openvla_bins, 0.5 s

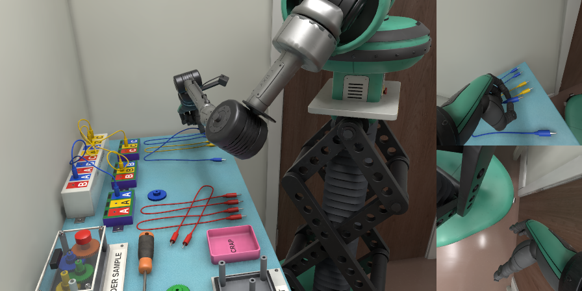R 481 298 1392, 66 75 8, -62 48 63, 96, tips 15 -12 123, 21 106 124, 4 106 125, -13 107 122, -28 104 102. L -53 -43 1161, 19 89 41, 21 37 -90, 2, tips 18 -33 106, 19 -55 108, 7 -45 65, -10 -41 58, -21 -41 52. Base. Camera 1319, -3 -91 -42

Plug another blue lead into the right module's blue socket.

128 128 128 128 128 128 255 128 128 128 128 128 128 128 128 128 128 128 128 128 128 128 50 93 128 99 74 203 0 128 128 127 128 129 127 128 128 128 128 127 127 128 128 128 128 128 128
